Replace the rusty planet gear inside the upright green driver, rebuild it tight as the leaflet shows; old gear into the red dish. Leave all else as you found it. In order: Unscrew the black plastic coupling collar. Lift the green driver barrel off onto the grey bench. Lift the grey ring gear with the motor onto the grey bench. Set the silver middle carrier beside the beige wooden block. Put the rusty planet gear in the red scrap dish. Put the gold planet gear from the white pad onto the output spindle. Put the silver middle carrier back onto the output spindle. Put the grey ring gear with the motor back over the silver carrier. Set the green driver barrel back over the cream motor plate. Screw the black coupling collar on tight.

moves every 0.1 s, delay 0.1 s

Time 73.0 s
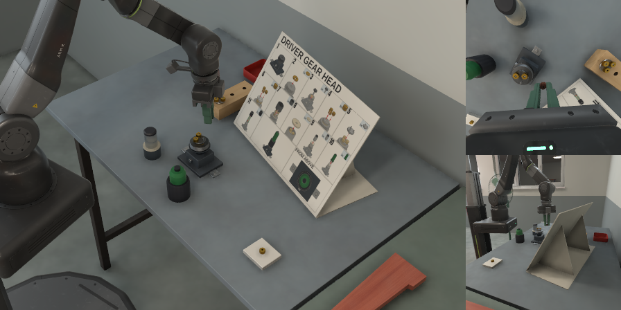C542 R483780606506600499517500599012e421653584

R517502557500483494500
R519503556501483494500
R520505556501483494500
R522505555501482494500
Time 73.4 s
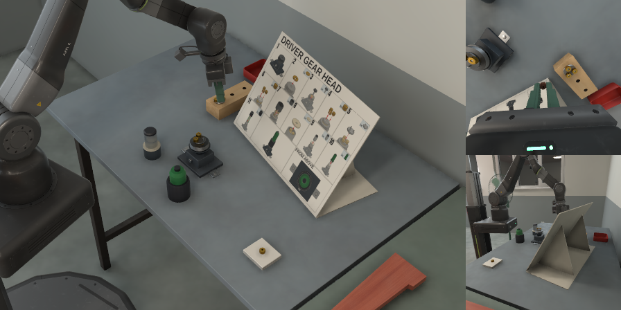C542 R492782630515599501491500600012e424661596

R524505554502482494500
R526505553502483494500
R528506552502483494500
R530507552503483495500
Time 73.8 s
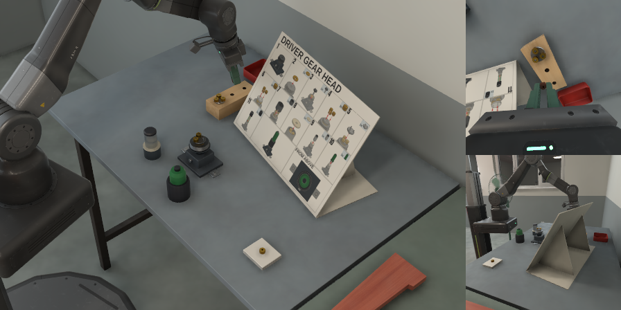C542 R504784654522597507465501594012e428673607

R532507551503483495500
R533508549503483494500
R532508545504484495500
R529508540504485496500
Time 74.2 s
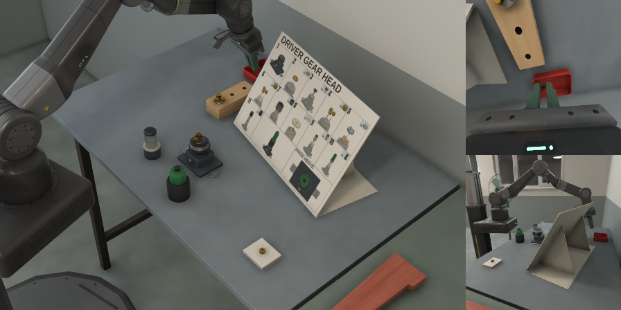C542 R516788672525596515446501584012e434686615

R522507528503489497500
R513506516502494498500
R506502506501497498500
R502500501501499499500
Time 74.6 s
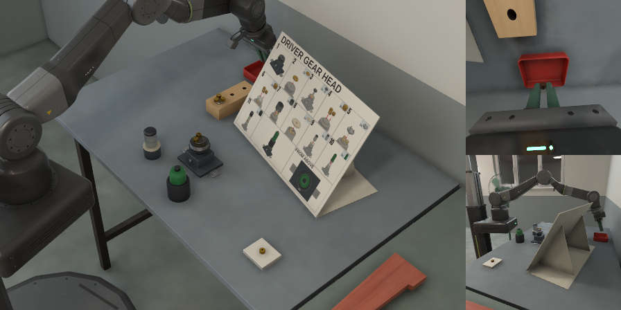C542 R525791683526594522434500575012e439702620

hold
hold
hold
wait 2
R498504499
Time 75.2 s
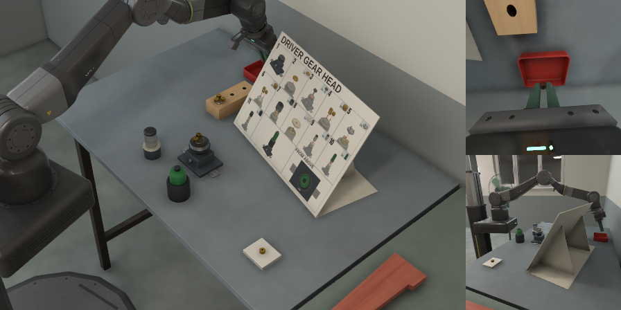C542 R525791683526594523434500575012e439702619

R497510500
R496519500
R496524500
R498522500
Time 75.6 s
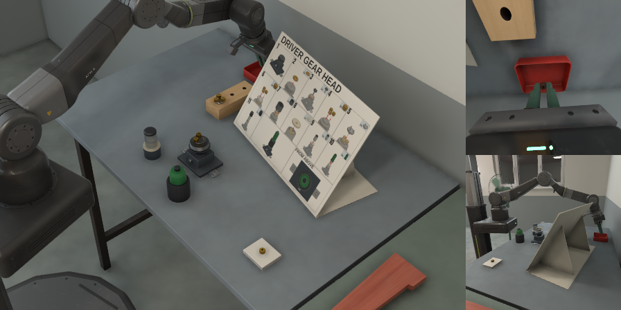C542 R524798683526594523434500575012e440704620

R499516500
R499510499
R499507499
hold
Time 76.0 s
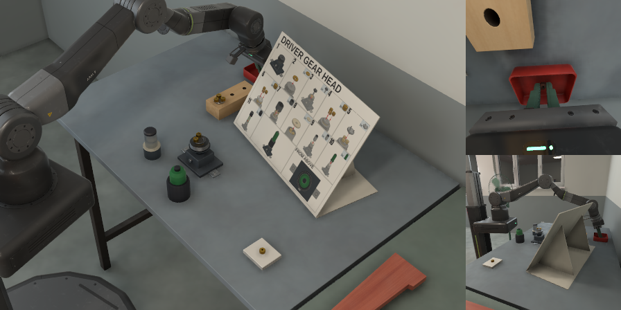C542 R524805683526594523434500575012e440709621

hold
R499499500
hold
R499499499500499500511
hold
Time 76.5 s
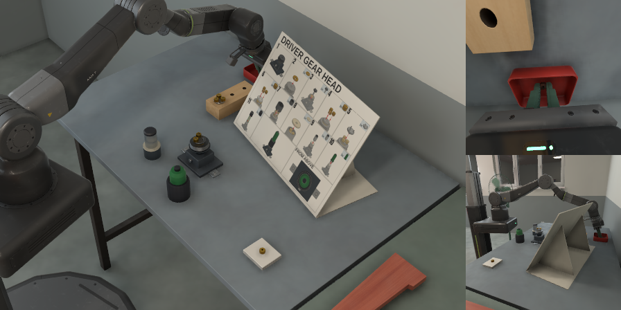C542 R524805683526594523434500575012e441709621

R499499499500500500500
R499499500
hold
hold
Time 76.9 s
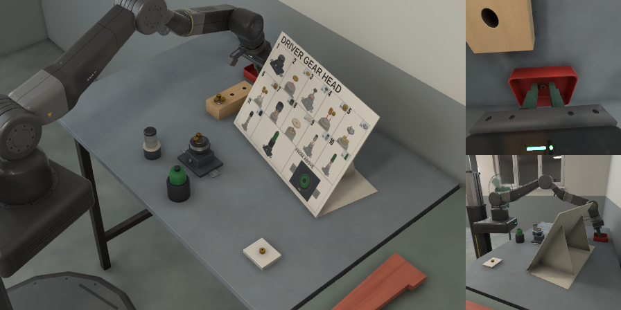C542 R524805683526594523434500575023e441709621

hold
R499492499
R499482499500500500515
R498466498500501500500
R496455494499502501500
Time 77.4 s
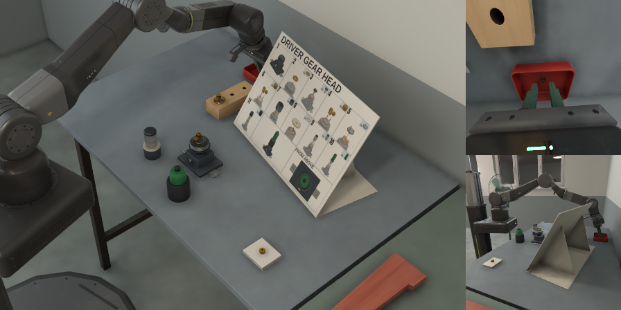C542 R524800683526594523434500575023e440707621

R490451484498503502500
R484455472498504502500
R478462462498505502500
R475471455498505502500
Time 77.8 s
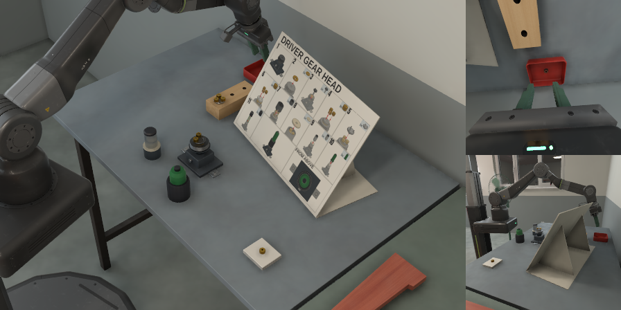C542 R518779673524595519439500579038e434684613

R475479450498505503500
R475485447498505503500
R476490445498505503500
R477494444497504503500
